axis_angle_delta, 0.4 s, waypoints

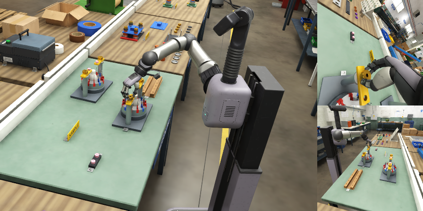R 453 -161 174, -1 1 -100, 89 46 -1, 22, tips 12 22 104, 21 56 106, 5 56 105, -9 36 47. Base. Camera 536 1289 1000, -13 -85 -51, -99 9 11

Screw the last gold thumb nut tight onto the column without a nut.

position: 0.1 -0.1 0.0; rotation: -0.01 -0.01 -1.00 51.4; gripper: 0.7; thumb: 0.4 2.8 -1.1; index: -0.3 -1.6 -0.5; middle: 0.0 -1.3 -0.6; ring: 0.0 0.0 0.0
base: 0.0 0.0 0.0
